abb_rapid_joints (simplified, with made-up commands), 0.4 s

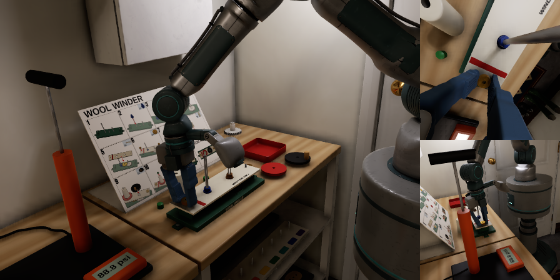R joints -42 44 94 5 48 -66, 446 388 62, -12 -2 -99, -96 -24 12, 23. Torso joints 150. Base. Camera -129 870 517, 66 -65 -37, -71 -70 -6
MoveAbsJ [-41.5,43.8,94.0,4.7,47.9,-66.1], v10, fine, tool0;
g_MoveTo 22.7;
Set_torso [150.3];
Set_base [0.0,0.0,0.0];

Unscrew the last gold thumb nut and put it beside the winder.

MoveAbsJ [-43.4,44.2,93.2,-4.3,48.6,-114.4], v100, fine, tool0;
g_MoveTo 8.6;
Set_base [0.2,0.0,0.0];
